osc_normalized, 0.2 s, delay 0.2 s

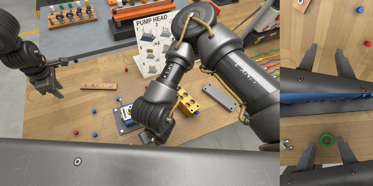R 236 -39 35, 7 5 -100, 52 -85 0, 45. L 383 359 140, 0 0 -100, -92 -39 0, 39. Base. Head 3 60. Camera 116 4 622, 50 2 -87, 5 -100 0

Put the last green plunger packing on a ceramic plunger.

[0.004, -0.002, -0.050, 0.000, 0.000, 0.000, 0.19, 0.000, 0.000, 0.000, 0.000, 0.000, 0.000, 0.31, 0.000, 0.000, 0.000, 0.000, 0.000]
